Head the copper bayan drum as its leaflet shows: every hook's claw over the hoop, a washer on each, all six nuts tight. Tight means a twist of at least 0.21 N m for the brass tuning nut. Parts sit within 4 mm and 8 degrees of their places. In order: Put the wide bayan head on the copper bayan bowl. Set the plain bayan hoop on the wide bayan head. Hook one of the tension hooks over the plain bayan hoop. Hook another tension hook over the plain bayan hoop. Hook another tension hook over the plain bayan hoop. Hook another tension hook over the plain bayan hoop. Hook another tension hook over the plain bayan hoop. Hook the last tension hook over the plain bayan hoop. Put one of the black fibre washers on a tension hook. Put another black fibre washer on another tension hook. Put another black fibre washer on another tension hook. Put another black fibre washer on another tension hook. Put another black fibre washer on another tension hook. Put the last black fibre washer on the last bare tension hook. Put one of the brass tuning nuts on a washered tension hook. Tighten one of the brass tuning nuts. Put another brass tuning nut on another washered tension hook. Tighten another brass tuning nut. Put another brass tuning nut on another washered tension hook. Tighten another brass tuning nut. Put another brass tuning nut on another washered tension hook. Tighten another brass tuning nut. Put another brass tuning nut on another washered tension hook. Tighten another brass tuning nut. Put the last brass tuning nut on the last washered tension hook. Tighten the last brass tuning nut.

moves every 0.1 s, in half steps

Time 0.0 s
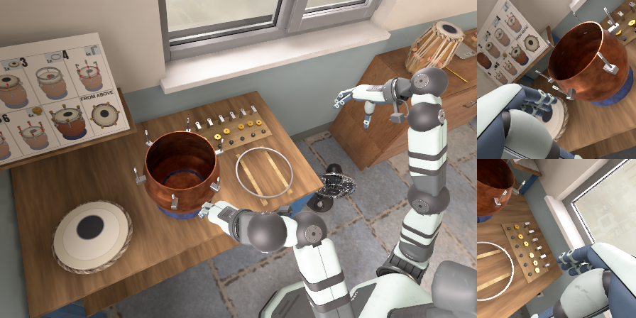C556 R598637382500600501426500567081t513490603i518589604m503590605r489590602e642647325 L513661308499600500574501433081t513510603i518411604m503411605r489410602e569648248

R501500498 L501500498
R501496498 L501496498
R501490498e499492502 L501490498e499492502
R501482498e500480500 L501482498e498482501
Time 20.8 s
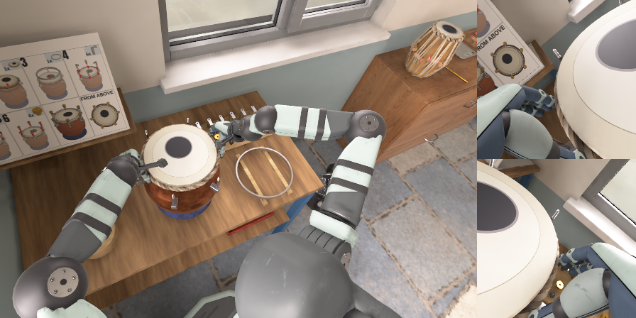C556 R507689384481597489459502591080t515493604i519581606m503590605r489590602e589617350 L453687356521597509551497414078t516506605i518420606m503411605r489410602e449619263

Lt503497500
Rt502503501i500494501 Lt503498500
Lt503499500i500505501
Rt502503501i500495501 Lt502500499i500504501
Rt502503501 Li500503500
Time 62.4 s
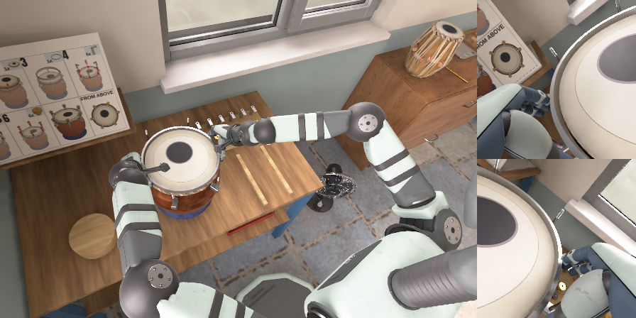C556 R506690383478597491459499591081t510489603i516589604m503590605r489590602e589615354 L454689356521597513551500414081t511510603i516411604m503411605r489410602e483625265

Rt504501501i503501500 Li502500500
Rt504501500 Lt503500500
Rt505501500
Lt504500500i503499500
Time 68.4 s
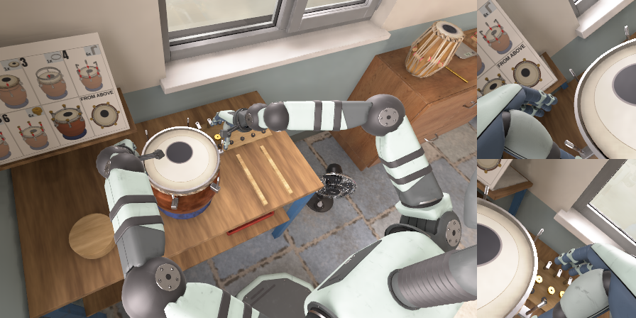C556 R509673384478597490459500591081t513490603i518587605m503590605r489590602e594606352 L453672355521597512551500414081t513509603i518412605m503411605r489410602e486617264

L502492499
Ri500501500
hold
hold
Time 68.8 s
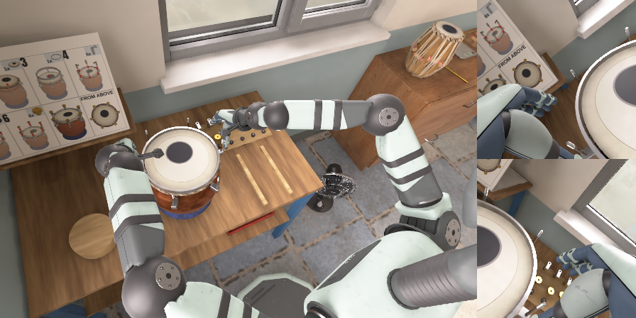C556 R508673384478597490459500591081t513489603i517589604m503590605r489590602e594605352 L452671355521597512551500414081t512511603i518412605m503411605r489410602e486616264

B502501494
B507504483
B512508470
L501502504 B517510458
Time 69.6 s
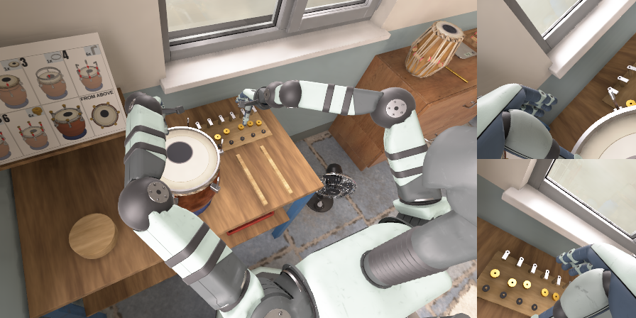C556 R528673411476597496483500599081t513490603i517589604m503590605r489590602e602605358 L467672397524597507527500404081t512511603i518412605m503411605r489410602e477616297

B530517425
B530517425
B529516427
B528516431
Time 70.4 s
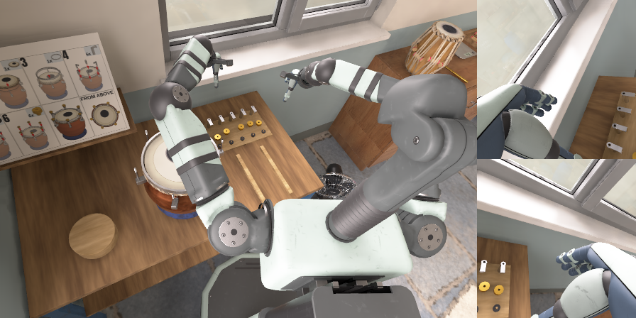C556 R569673440477597505521500598081t513490603i517589604m503590605r489590602e618605363 L506672450524597497490500401081t512510603i518412605m503411605r489410602e479616355

B507504482
hold
hold
hold
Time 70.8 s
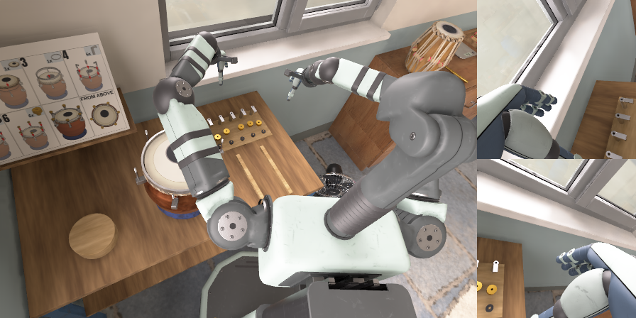C556 R571673441477597505523500597081t513490603i517589604m503590605r489590602e620605363 L509671452524597497488500401081t512510603i518412605m503411605r489410602e480616360

hold
hold
R502500499
hold
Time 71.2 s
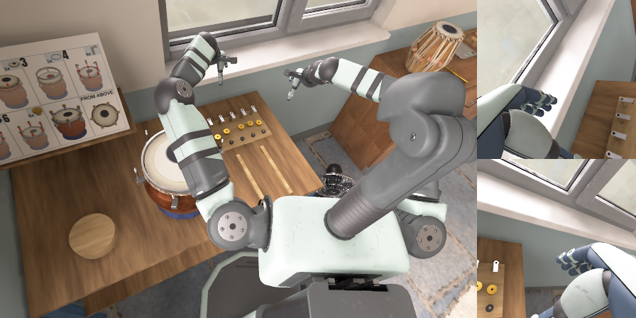C556 R571673441477597505522500597081t513490603i517589604m503590605r489590602e619605363 L509672452524597497488500401081t512510603i518412605m503411605r489410602e480616360

Li501499500r500513501
Lm501500500r500537494
Li502499500m502500500r502553471
Lr502542456
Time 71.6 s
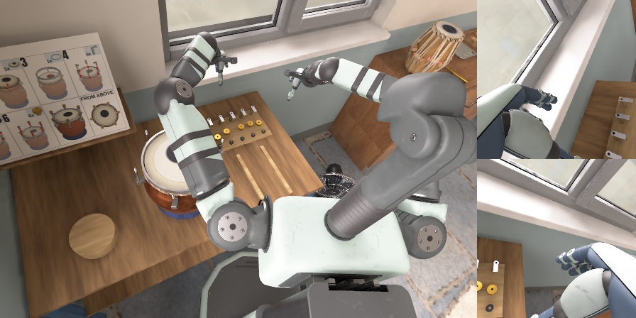C556 R571673441477597505523500597081t513490603i517589604m503590605r489590602e619605363 L509671452524597497488500401081t512510603i519411604m505411605r490456587e480616360

Lr502521463
hold
Lr500501494
Lt500495501i500501500m500501500r500499496
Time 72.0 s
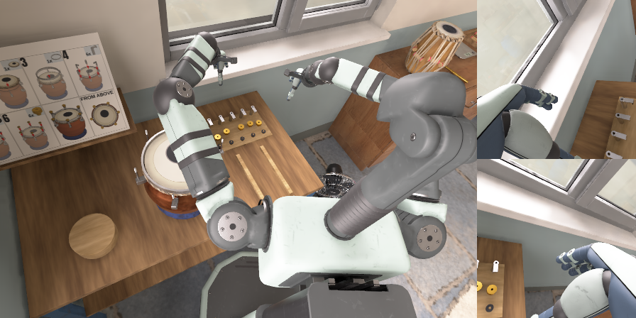C556 R571673441477597505523500597081t513490603i517589604m503590605r489590602e619605363 L509671452524597497488500401081t512510603i520411605m505411605r491467559e480616360

L498512494501494502500t500491501i500504501m500504500
L496534493502488506500t500489501i500507501m500508500
L492558492501480510500t500489500i500508500m500510500r500500499
L490574492499472513500t500489500i500506499m500511500
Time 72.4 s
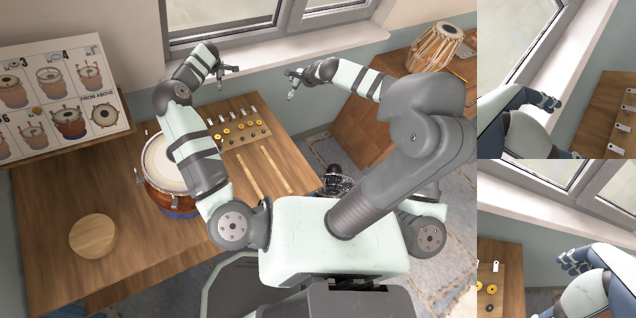C556 R571673441477597505523500597081t513490603i517589604m503590605r489590602e619605363 L507681451520598500499500400064t512498604i520422607m505419605r491466556e479618360

L487594491500466515500t500495500m500511500
L485608489500462516500t500495500i500504499m500507500
L485612489498460517500t500497500m500505500
L485610489496460516500i500504500m500504500
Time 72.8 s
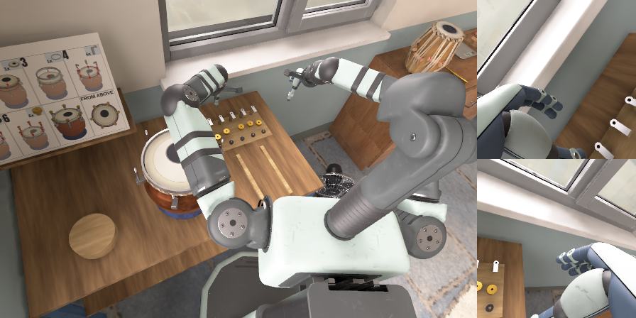C556 R571673441477597505523500597081t513490603i517589604m503590605r489590602e619605363 L503704450508600502528500404051t512492604i519427606m505428605r491466556e483625365

L487600491495466514500i500504500
L490588492497474511500i500499500m500501500e541562531
L492574494498484509500t501490499i500503500m500504499r500500499e531560523
L495560495499490504500t500499500i500501500m500501500r501500500
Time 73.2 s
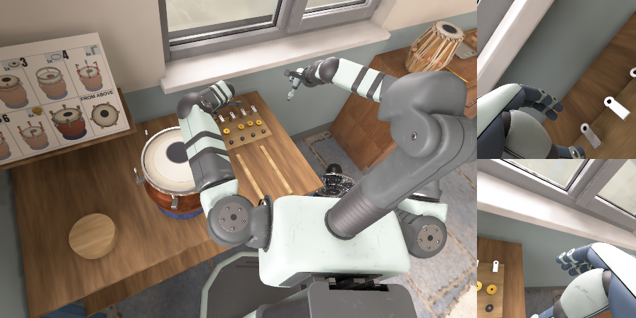C556 R571673441477597505523500597081t513490603i517589604m503590605r489590602e619605363 L500723449501600500544500410044t513487604i519429606m505432605r491466555e490637371

L499546496501494502500t500495500i500503500m500503500r500500499
L501534498501498502500t500504501m500498501r500500501
L501518498t500503500
L501506498t500504500m500498500
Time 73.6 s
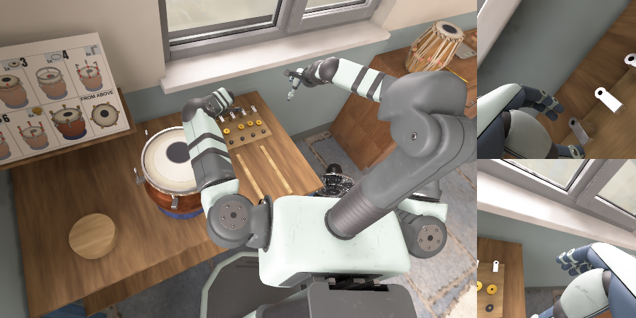C556 R571673441477597505523500597081t513490603i517589604m503590605r489590602e619605363 L500730449500600500546500411045t513489605i519431606m505431606r492466556e493642372

hold
hold
Lr500500499
hold
hold
L499496498
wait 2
L502512499
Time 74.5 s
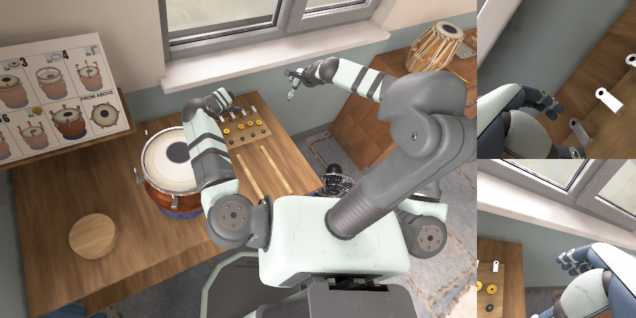C556 R571673441477597505523500597081t513490603i517589604m503590605r489590602e619605363 L500730449500600500546500411047t513491605i519431606m505431605r492466555e493642372

L502528501t500498500i500501500m500502500
L504530499t500495500i500505500m500505500
L503522497
L501512496t500495500i500505500m500505500
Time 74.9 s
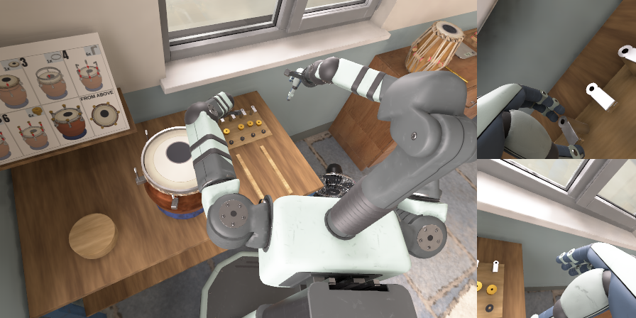C556 R571673441477597505523500597081t513490603i517589604m503590605r489590602e619605363 L500736450500600500546500411040t513487605i519435606m505434605r492466555e495647373

Lt500496500i500506500m500505500
Lt500496500i500506500m500505500
Lt500501500i500503500m500505500
Li500500499m500505500
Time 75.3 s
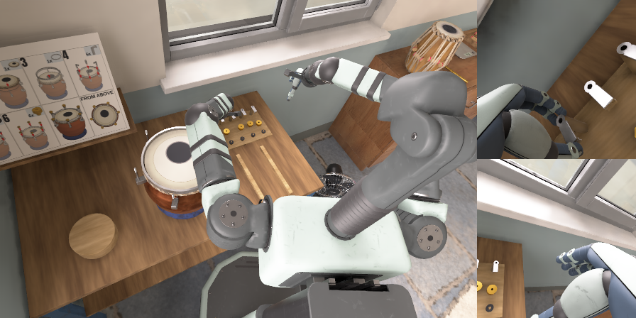C556 R571673441477597505522500597081t513490603i517589604m503590605r489590602e619605363 L500736449500600500546500411033t513485605i520439606m505440605r492466555e495647373

Lm500505500
L501498498t500497500i500503500m500500499
Lt500492499i500506500m500502499r500500499
Lt500491499r500500497
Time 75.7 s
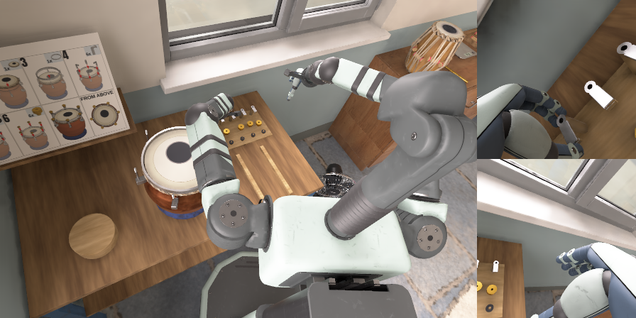C556 R571673441477597505523500597081t513490603i517589604m503590605r489590602e619605363 L500736450500600500546500411032t513486605i520439606m505442605r492466555e495647373

Lt501491499i499506499m500503499
hold
Lt501491498i499508498m500503499r500500498
Lr500500498
L501496498r500500498
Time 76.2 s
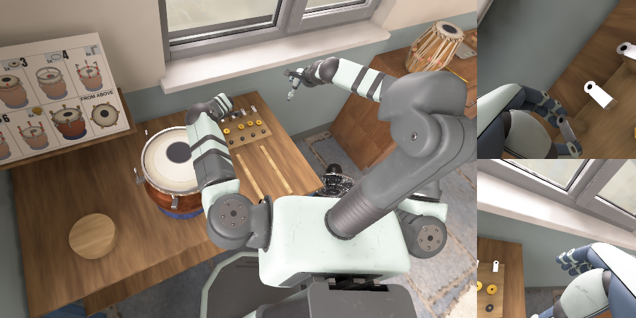C556 R571673441477597505523500597081t513490603i517589604m503590605r489590602e619605363 L500736450500600500546500411030t512485604i520440606m505444604r492466551e495647373

L501482498t502490499r500500498
L501466498r500500498
L501450498r500499498
L501444496r500499498
